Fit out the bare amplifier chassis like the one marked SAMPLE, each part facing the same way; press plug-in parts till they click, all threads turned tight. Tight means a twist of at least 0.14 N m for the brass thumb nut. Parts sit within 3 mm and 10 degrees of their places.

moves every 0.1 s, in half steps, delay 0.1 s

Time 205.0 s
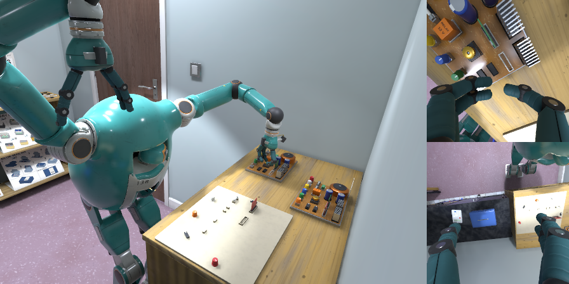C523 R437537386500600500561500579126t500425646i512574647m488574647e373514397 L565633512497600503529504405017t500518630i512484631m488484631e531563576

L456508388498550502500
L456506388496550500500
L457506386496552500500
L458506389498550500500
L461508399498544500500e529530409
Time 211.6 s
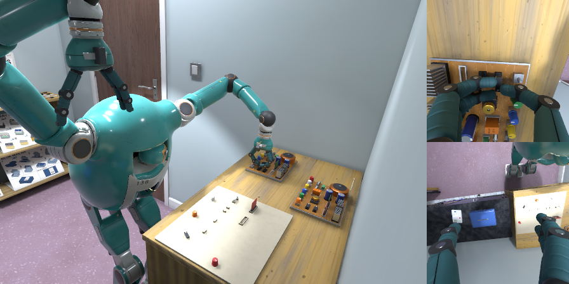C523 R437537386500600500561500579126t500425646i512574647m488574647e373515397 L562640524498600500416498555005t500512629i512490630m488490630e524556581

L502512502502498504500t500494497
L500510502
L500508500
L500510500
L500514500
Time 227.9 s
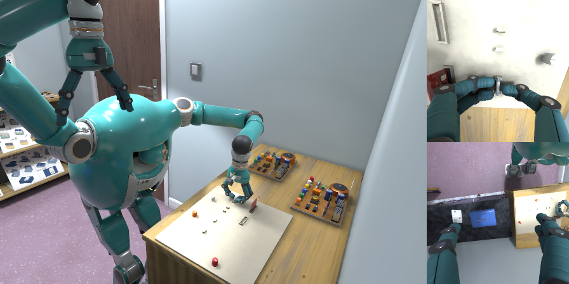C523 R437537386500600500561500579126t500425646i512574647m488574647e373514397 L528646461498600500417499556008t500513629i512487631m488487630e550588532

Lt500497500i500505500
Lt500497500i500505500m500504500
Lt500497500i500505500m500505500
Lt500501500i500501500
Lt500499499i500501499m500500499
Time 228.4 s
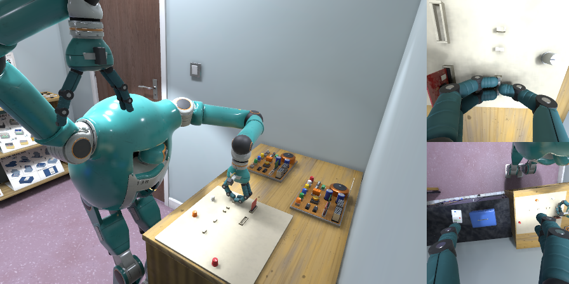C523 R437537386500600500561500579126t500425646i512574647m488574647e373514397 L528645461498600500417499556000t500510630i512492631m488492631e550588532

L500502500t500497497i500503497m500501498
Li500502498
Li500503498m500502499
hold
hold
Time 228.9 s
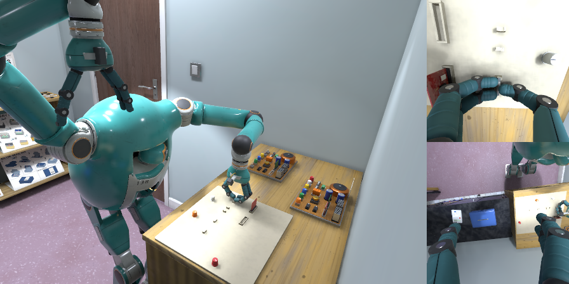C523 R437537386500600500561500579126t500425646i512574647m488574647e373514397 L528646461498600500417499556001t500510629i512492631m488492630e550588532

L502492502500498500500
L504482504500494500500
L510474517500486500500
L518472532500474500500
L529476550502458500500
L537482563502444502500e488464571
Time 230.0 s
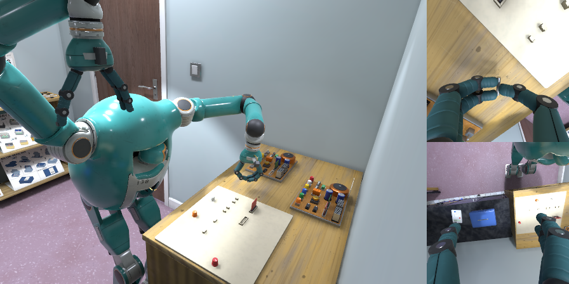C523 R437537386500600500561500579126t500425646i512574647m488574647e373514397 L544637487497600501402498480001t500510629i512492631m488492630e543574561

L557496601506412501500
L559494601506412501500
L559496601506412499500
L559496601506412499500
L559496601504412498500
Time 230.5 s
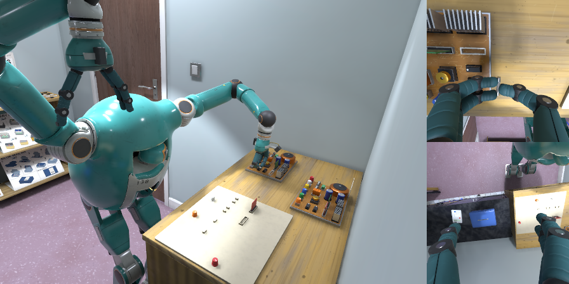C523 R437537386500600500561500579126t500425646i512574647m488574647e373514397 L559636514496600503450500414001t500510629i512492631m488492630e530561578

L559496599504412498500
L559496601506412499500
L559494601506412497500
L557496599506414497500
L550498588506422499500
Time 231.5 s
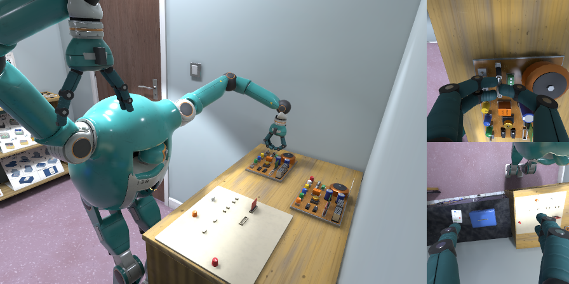C523 R437537386500600500561500579126t500425646i512574647m488574647e373514397 L586635560494600504577507436001t500510629i512492631m488492630e523555582

L505512509
L502508502
L500504498500500500500
hold
hold
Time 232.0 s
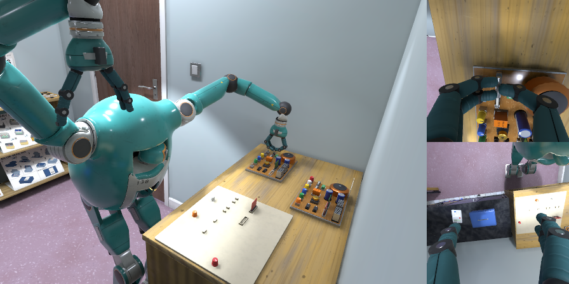C523 R437537386500600500561500579126t500425646i512574647m488574647e373514397 L588638564494600505583508445001t500510629i512492631m488492630e524556582

L500500500
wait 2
L498506498
L496512496
L496514496
L498514498
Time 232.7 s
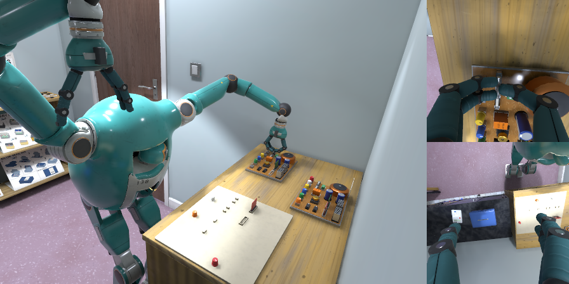C523 R437537386500600500561500579126t500425646i512574647m488574647e373514397 L588640563494600505583508445001t500510629i512492631m488492630e524557582

L500512500
L502508500
L502504500
L500504500t500497499i500503499m500503498
hold
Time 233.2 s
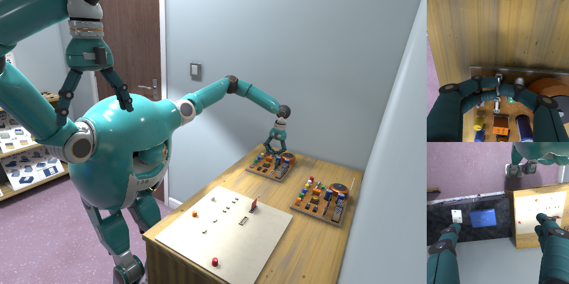C523 R437537386500600500561500579126t500425646i512574647m488574647e373514397 L587642563494600505583508445001t500510629i512492631m488492630e525558582

hold
L500502500t500498499
L500500500t500499500i500501500m500501500
Lt500501500i500499500m500499500
L500498500t500503500i500498500m500498500
L500494500t500504500i500496500m500496500
L500490500t500496500i500505500m500504500
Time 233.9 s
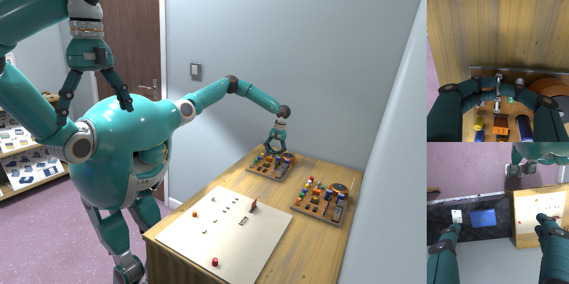C523 R437537386500600500561500579126t500425646i512574647m488574647e373514397 L587642563494600505583508445003t500511629i512491631m488491630e525557582

L500490500i500505500
L500492500m500505500
Lt500500499i500501499m500501500
Lt500498499i500502499m500501499
L500502500t500498498i500503498m500502499
Lt500497499
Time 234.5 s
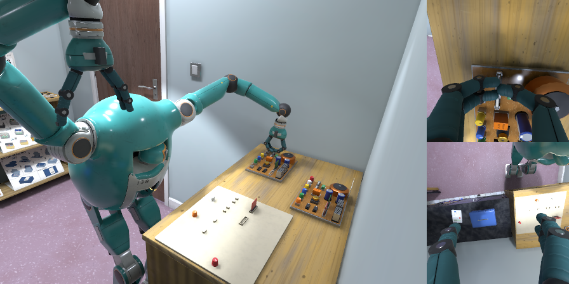C523 R437537386500600500561500579126t500425646i512574647m488574647e373514397 L587640563494600505583508445000t500507629i512495630m488494630e524557582

L500506500
L500508500t500499500i500501500m500500501
L500508500m500500501
L500508500m500501500
L500512500
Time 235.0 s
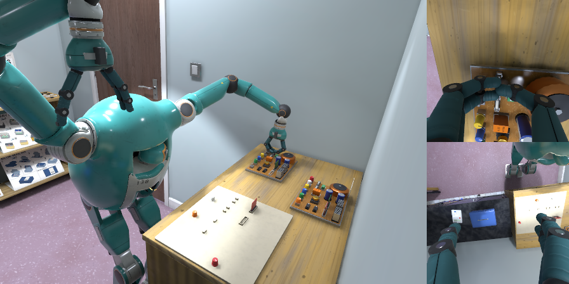C523 R437537386500600500561500579126t500425646i512574647m488574647e373514397 L587641563494600505583508445000t500506628i512496630m488495630e525557582

L502514500
L500514500t500498499i500502499m500501500
L500514500
hold
hold
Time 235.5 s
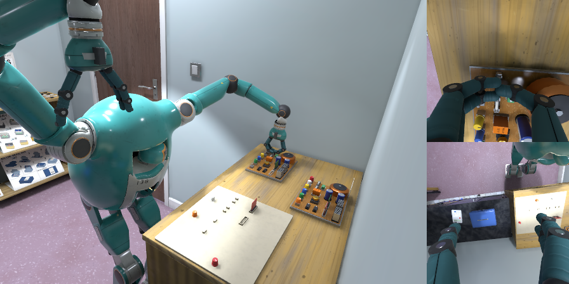C523 R437537386500600500561500579126t500425646i512574647m488574647e373514397 L588642563494600504583507445000t500505627i512497629m488496628e525557582

L500514500
L500516500
L500520500
hold
L500520500
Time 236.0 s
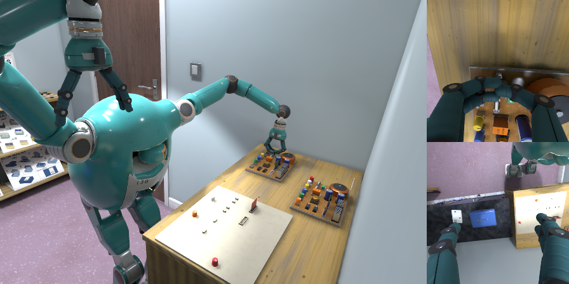C523 R437537385500600500561500579126t500425646i512574647m488574647e373514397 L588642563495600504583507445000t500505627i512497629m488496627e525558582

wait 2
L500506500
L500492500
L500484500t500502501i500498500m500498502
L498480500t500506501i500493501m500494501
L498484500t500510502i500490501m500491501
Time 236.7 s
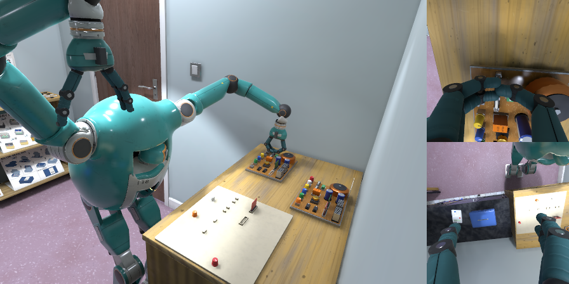C523 R438537386500600500561500579126t500425646i512574647m488574647e373514397 L588641563494600505583508445000t500505628i512496630m488495629e524557582

L500490500i500491501m500491501
Lt500505501
Lt500502500
Lm500499500
hold
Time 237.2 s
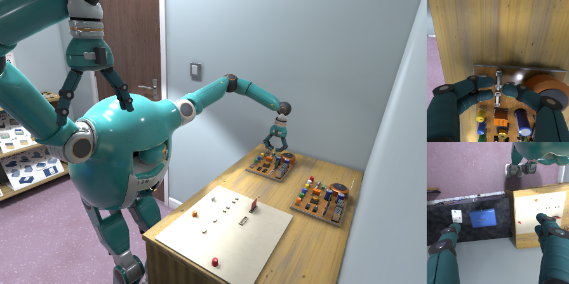C523 R437537386500600500561500579126t500425646i512574647m488574647e373514397 L588638563494600505583508445012t500515630i512486631m488486631e524556582

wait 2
L495496491494500501500
L492492481488500501500
L489488473482500502500
L486488466480500502500t500496500i500504500m500504500
L489498473484500502500t500495500i500505500m500505500
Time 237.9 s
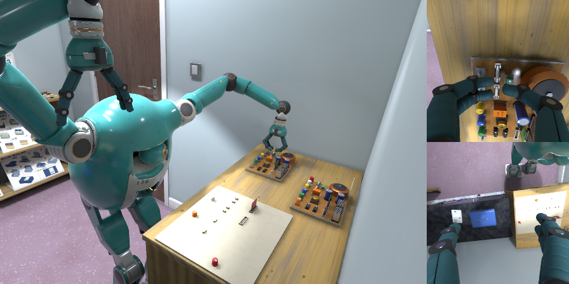C523 R437537386500600500561500579126t500425646i512574647m488574647e373514397 L586637559493600496583504445012t500515629i512486631m488486631e523554582

L492508483490500501500t500495500i500505500m500505500
L497510492t500496500i500505500m500505500
L498506498t500497500i500505500m500505500
L498504500500500502500t500497500i500505500m500505500
Lt500496500m500504500
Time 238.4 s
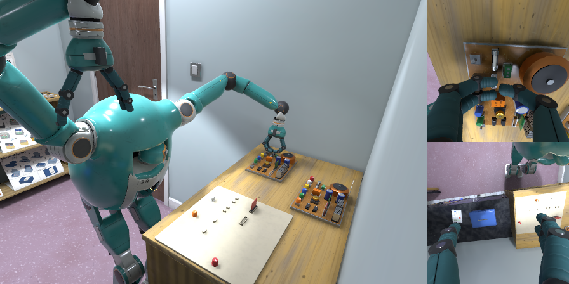C523 R437537386500600500561500579126t500425646i512574647m488574647e373514397 L584637555493599488583499444000t500509630i512492631m488492631e522554583

L500500500t500499499i500501499m500501499
Lt500497498i500503498m500502498
Lm500503498
Li500503499
Lt500499500i500501500m500501500
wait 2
L502508500500498500500
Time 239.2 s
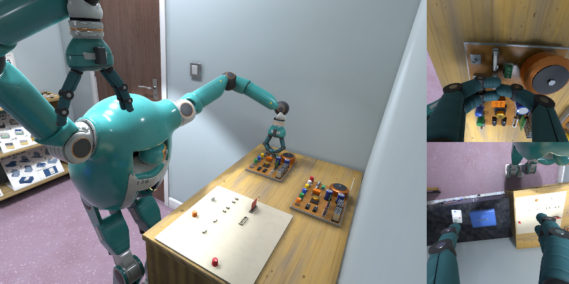C523 R437537386500600500561500579126t500425646i512574647m488574647e373514397 L584637555492599488583500444000t500506629i512496630m488496630e522554583

L502514500
L500516500
L500512500
L500508500
hold
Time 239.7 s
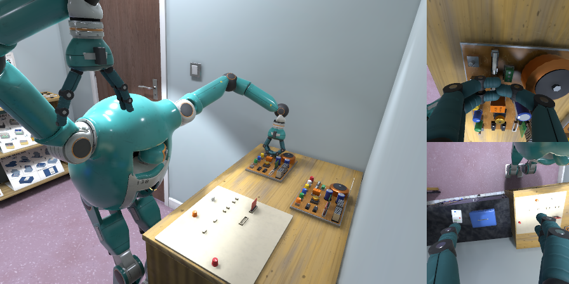C523 R437537386500600500561500579126t500425646i512574647m488574647e373514397 L584641555492599488584500445000t500506629i512496630m488496630e523555582

hold
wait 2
L504502504
L505502509
hold
hold
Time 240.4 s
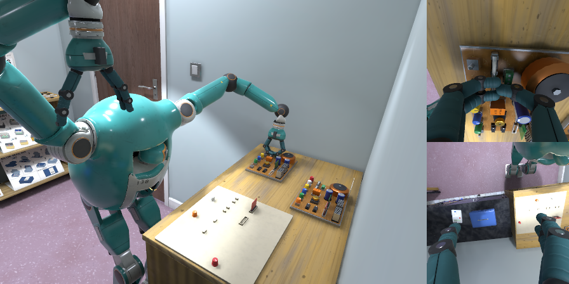C523 R437537386500600500561500579126t500425646i512574647m488574647e373514397 L585641555492599488584500445000t500506629i512496630m488496630e523556582

hold
L504500504
L503502506
L503502506
hold
hold
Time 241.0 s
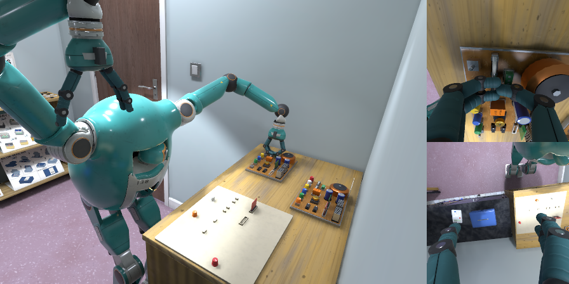C523 R437537385500600500561500579126t500425646i512574647m488574647e373514397 L585641556492599488584500445000t500506629i512496630m488496630e523556582

L505502507
L505502509
L505502511
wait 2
L500500502
L496496496
L497490494
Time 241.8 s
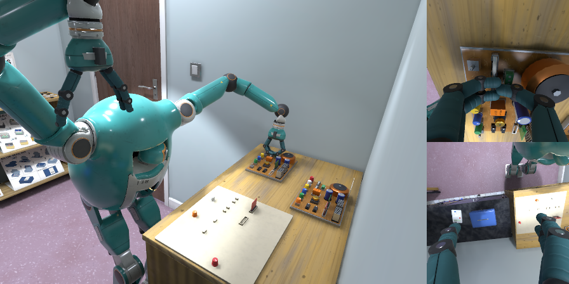C523 R437537386500600500561500579126t500425646i512574647m488574647e373514397 L585641556492599488584500445000t500506629i512497630m488496630e523556582

L497486494
L498490498
hold
hold
L505496509504500498500
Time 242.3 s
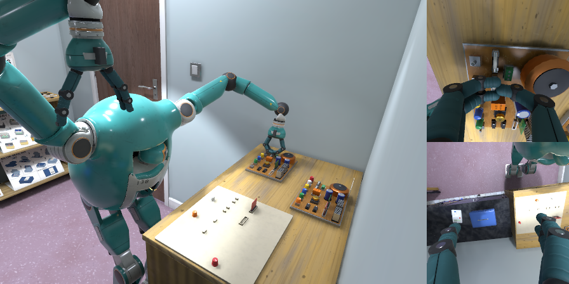C523 R437537386500600500561500579126t500425646i512574647m488574647e373514397 L584639555492599488584500445000t500506629i512496630m488496630e522554583

L508492519510500497500
L513490528517502496500
L514492532519502496500
L511500525514502498500
L508508517508500497500
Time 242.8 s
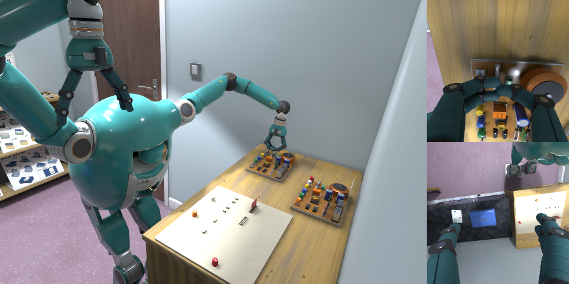C523 R437537386500600500561500579126t500425646i512574647m488574647e373514397 L587637562495600500583504445000t500506629i512496630m488496630e523554582

L505508509504500498500
L500506502
hold
L500502500
hold
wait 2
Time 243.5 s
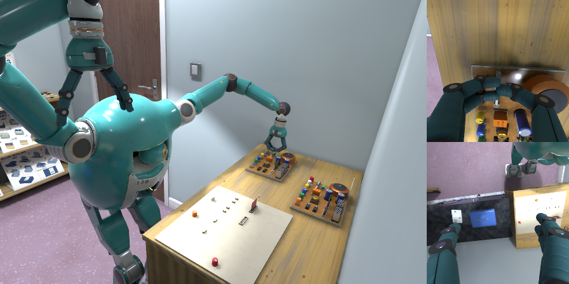C523 R437537386500600500561500579126t500425646i512574647m488574647e373514397 L588639563496600503583505444000t500506629i512496630m488496630e523555582

L500504500
L498510500
L498512500
L500510500
L500510500
L500510500
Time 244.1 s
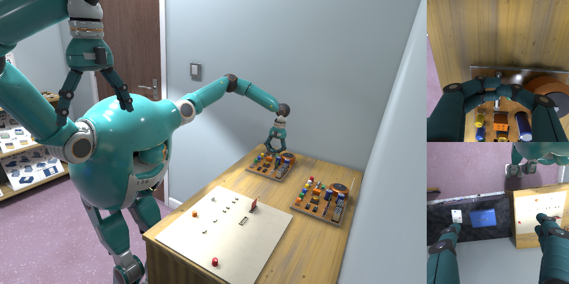C523 R437537386500600500561500579126t500425646i512574647m488574647e373514397 L588641563496600503583505444000t500506629i512496630m488496630e524556582

L500512500
L500512500t500498499i500502499m500502500
L500512500502500500500
Lm500502500
hold
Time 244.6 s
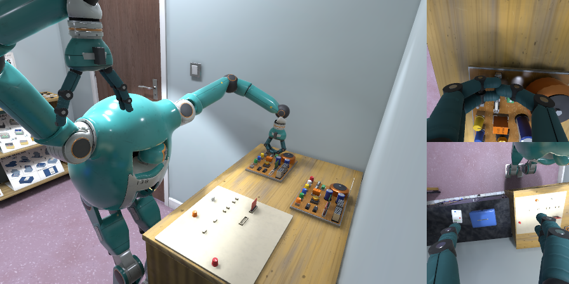C523 R437537386500600500561500579126t500425646i512574647m488574647e373514397 L588642563496600503583505445000t500506628i512497629m488496629e524557582

hold
L500494500
L500478500
L502458500
L500446500
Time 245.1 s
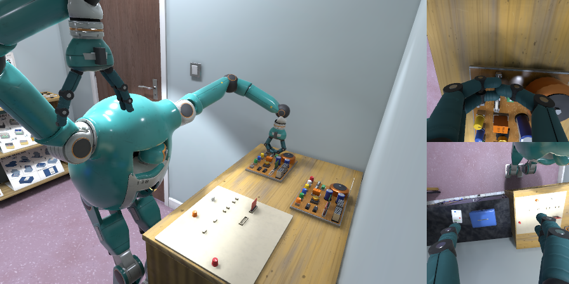C523 R438537386500600500561500579126t500425646i512574647m488574647e373514397 L588641563496600504583506445000t500506629i512497630m488497630e524556582

L500444500
L500448500
L500462500
L500476500
L500490500t500499500i500501500m500501500
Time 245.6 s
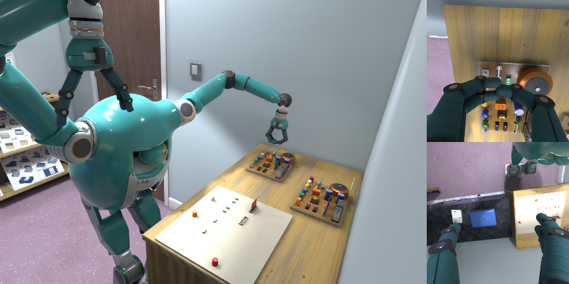C523 R437537386500600500561500579126t500425646i512574647m488574647e373514397 L588627563496600503583505444000t500506629i512497630m488497630e521552583

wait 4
L500500500
Lt500502503i500497503m500497503
Lt500516513i500481514m500481514
Lt500538520i500462520m500462520
Lt500556515i500446516m500446516
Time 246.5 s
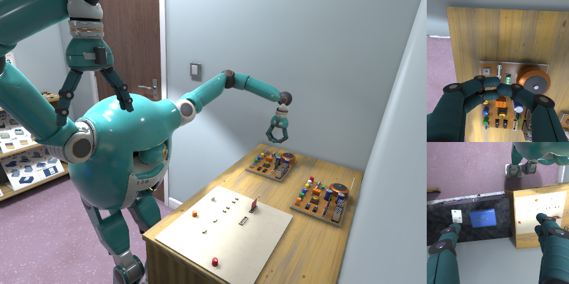C523 R437537386500600500561500579126t500425646i512574647m488574647e373514397 L588626563496600503583505444000t500509633i512493635m488493635e521551583

Lt500554504i500454506m500454506
Lt500536497i500468498m500468498
Li500480495m500479495
Lt500506498i500487496
hold
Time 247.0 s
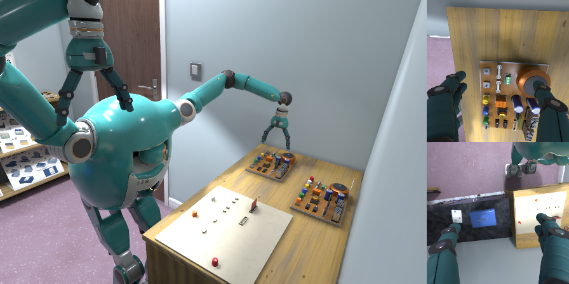C523 R437537386500600500561500579126t500425646i512574647m488574647e373514397 L588626563496600503583505444122t500573646i512434649m488433649e521551583

L497500492
L492500479i500501500m500500499
L485500458t500491500i500510500m500509500
L475500435498500500500t500488500i500512500m500512500
L466500410t500489500i500511500m500511500
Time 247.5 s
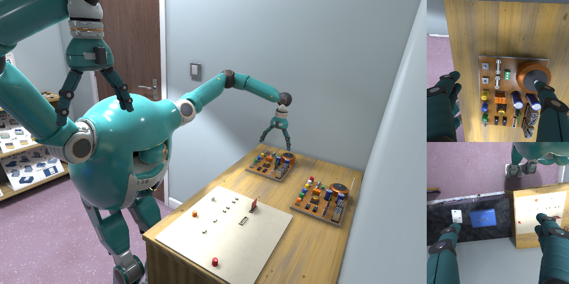C523 R437537386500600500561500579126t500425646i512574647m488574647e373514397 L586626558496600503583506445126t500573646i512429647m488429647e521551582

L459500387t500492499i500511499m500511499
L454500376498500498500t500493500i500511500m500511500
L452500374t500494500i500512500m500511500
L452500374498498500500t500494500i500513500m500512500
L452500372t500493500i500512500m500512500e555560460
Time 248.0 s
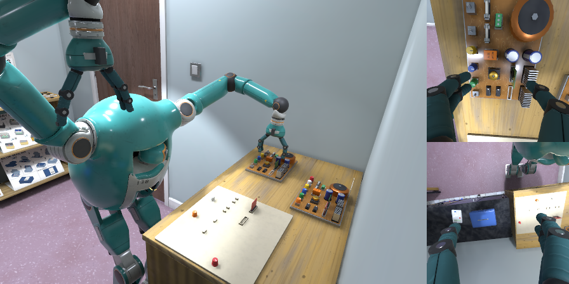C523 R437537386500600500561500579126t500425646i512574647m488574647e373514397 L575626529497600503583504444094t500558646i512448647m488447647e525556580

L452502372t500492500i500512500m500512500
L452500372498500500500t500492500i500512500m500512500
L452502374t500491500i500512500m500512500
L452500374498500500500t500491500i500512500m500512500
L452502374498500500500t500491500i500512500m500512500
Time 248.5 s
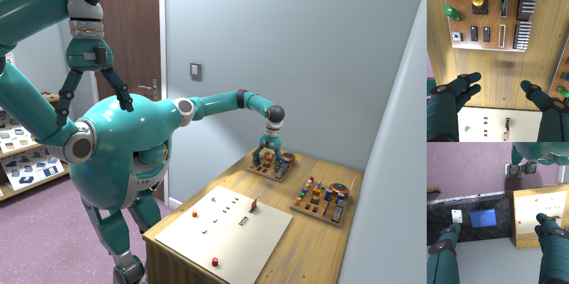C523 R437537386500600500561500579126t500425646i512574647m488574647e373514397 L562626494498600502583503445066t500547646i512465647m488464647e541573564

L452502374t500490500i500512500m500512500e535534387
L455502382498500500500t500488500i500512500m500512500
L460502395t500488500i500505500m500506500
L466506414498498500500t500488500i500505500m500506500
L473506433t500487500i500503500m500504500
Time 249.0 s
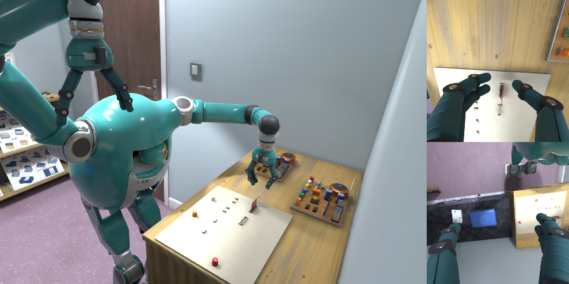C523 R437537386500600500561500579126t500425646i512574647m488574647e373514397 L549627461498600501583502445034t500532646i512481647m488480647e550583534

L481508454t500496500i500501500m500502500
L489510471t500496499i500505499m500505499
L494510483t500495500i500501500m500501500
L497508492t500496499i500502499m500502499
Lt500494498i500503499m500503499
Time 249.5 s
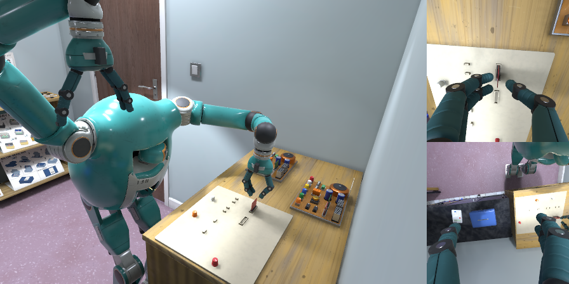C523 R437537386500600500561500579126t500425646i512574647m488574647e373514397 L545629449498600500584502446019t500521645i512485646m488485647e550586522

L500502500t500499500i500501500m500501500
Lt500496499i500502499m500502499
Lt500500501i500498501m500498501
hold
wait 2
L500510500500502498500
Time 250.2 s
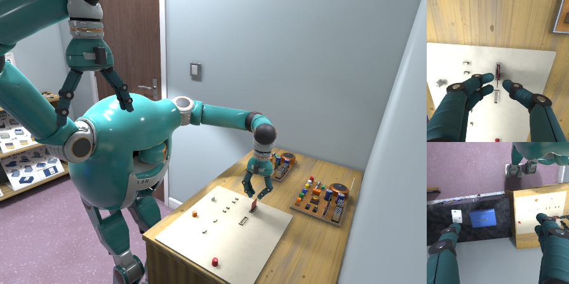C523 R437537386500600500561500579126t500425646i512574647m488574647e373514397 L545630449498600500584501446015t500517645i512485647m488485647e550586522

L498520500
L498524500500502498500
L500524500500502496500
L500520500
L498514500
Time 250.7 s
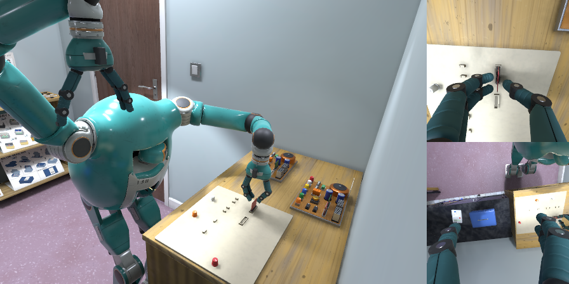C523 R437537386500600500561500579126t500425646i512574647m488574647e373514397 L544635449500600500583500444015t500517645i512485647m488485647e549588522

L500510500
L500506500t500496500i500504500m500505500
Lt500495500i500505500
Li500505500m500506500
Lt500495500i500505500m500506500
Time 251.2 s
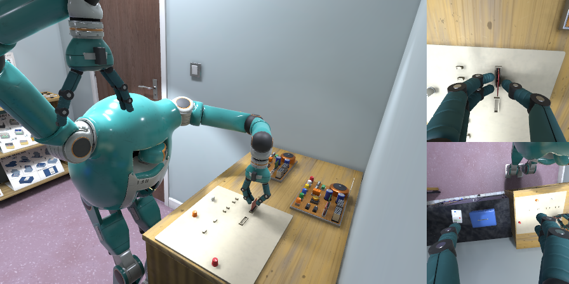C523 R437537386500600500561500579126t500425646i512574647m488574647e373514397 L544637449501600500583499444010t500514645i512487647m488488647e549589522

Lt500495500i500505500m500506500
Li500505500m500505500
Lt500495500i500505500
Lt500496498i500503498m500504498
Lt500488494i500509496m500510495
